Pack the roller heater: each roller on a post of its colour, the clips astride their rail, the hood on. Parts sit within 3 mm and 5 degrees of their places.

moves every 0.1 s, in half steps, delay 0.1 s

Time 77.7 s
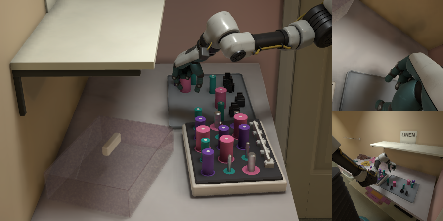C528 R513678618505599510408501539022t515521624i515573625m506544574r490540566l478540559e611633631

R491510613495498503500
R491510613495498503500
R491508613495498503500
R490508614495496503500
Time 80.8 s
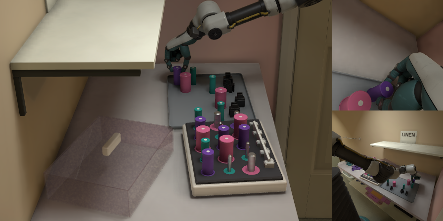C528 R507688677499600500406499534013t515526624i516565625m506544570r490540563l479540556e606615653

R506412490m500500497r500500497l500500498
R513428472500498500500t500507498i501494498m500500497r500500497l500500498
R523456451500496500500t500509498i501492498m500500497r500501497l500501498
R533478426500494500500t500510498i501490498m500500497l500501498
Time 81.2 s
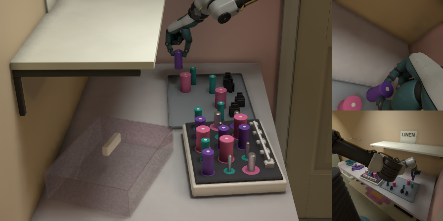C528 R509675671499600501405499533014t515526624i515566625m506544566r490540559l479540553e611601665

R542490404498492499500t501511498i502489497m500500497r500501498l500501498
R546496395498492499500t501512497i502487496
R546496392498492499500t501513497i502487496m500501498r499501499l500501499
R546496392500492500500r499501499
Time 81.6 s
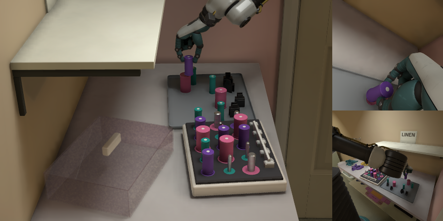C528 R518674650499600500404499527013t515527624i515565625m506544563r490541557l478541552e614595670

R546496395500492500500
R546498395498490499500r500501499
R545498394498490499500
R546498392500490500500
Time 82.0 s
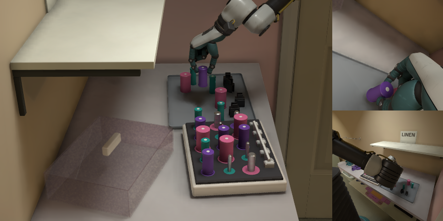C528 R528674629499600500402499521014t515527624i515565625m506545563r490542556l478542551e620609665

R545498391500490500500
R543498393501492498500
R544496396500492497500
R542488404498492499500
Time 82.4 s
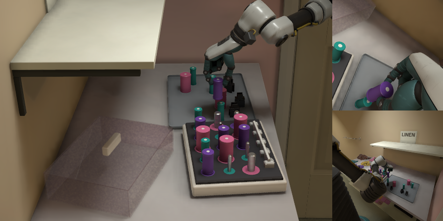C528 R537673606500600500401500515014t515527624i515565625m506545563r490542556l478542551e630632646

R536480417500492500500
R529470428500494500500
R524470437500494500500
R523488448
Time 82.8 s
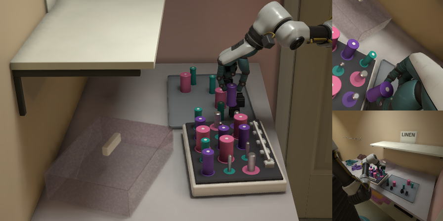C528 R544668591499600500400499510014t515527624i515565625m506545563r490542556l478542551e635643627

R518508460
R508510478498498499500
hold
hold
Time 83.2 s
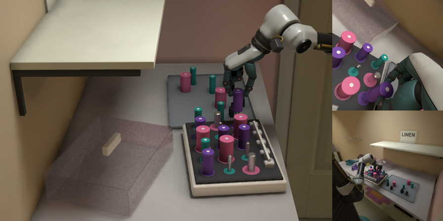C528 R546670586500600500400500508014t515527624i515565625m506545563r490542556l478542551e638646619

hold
hold
R503498497
R501500498
R500502500
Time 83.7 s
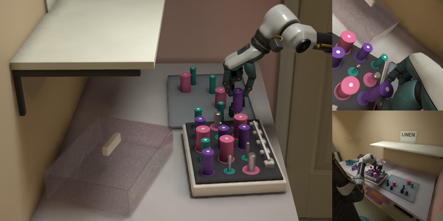C528 R546670586500600499400500508014t515527624i515565625m506545563r490542556l478542551e638646620

R500508500
R500514500
R501522498499500502500
R501530498
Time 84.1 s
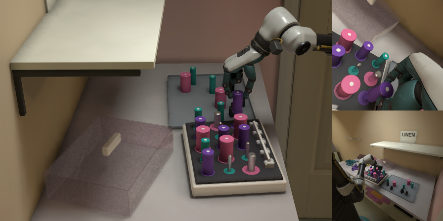C528 R546673586500600499400500508014t515527624i515565625m506545563r490542556l478542551e639646620

R500534497
R500536497
R501532498
R501522498
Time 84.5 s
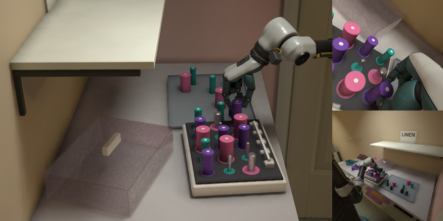C528 R546680586500600499400500508014t515527624i515565625m506545563r490542556l478542551e642646619

R501512498t501507498i501494498
R500504497t499500500i500499500
Rt500498500i500502500
R501498498t500496500i500504500
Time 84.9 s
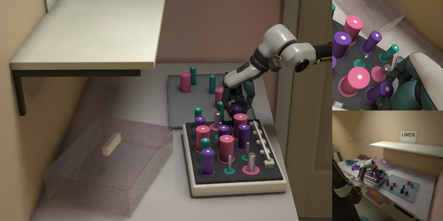C528 R546683586499600499400499508015t515525624i515566625m506545563r490542556l478542551e642646619

Rt500496500i500504500
Ri500503500
Ri500502500m500499505r500498503l500500502
Ri500502500m500498507r500498506l501498505
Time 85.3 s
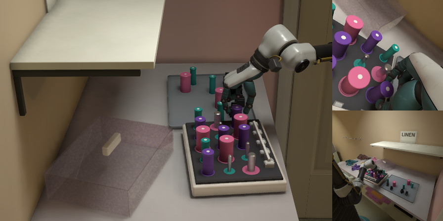C528 R546683586499600499400499508021t515522624i515571625m506545563r490542556l478542551e642646619

Rm500498508r500498506l500499503
R498498499m500500506r500500502l501498505
Rm500501504r500500502
Rr500500502
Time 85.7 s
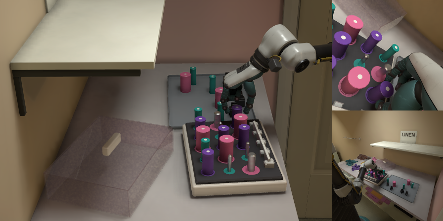C528 R546683586499600499400499508022t515521624i515572625m506543572r490540562l478539557e642646619

Rm500500502l500500502
Rr500500502
R501494498t500499500i499501500r500500502
R500476500r500500502
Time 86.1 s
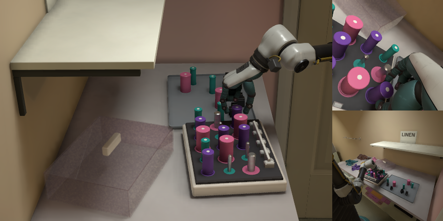C528 R545683586499600499400499508022t515521624i515573625m506543574r490540565l478539559e642646619

R502458504i500501500
R501458517503504500500
R503474534504506498500
R502492559507510498500
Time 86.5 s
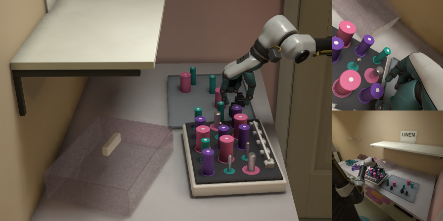C528 R546676590500600500401500511023t515520624i515574625m506543574r490540566l478539559e640644624

R504506585510516495500
R506516599511518496500
R505518603513518498500
R505518606513518498500
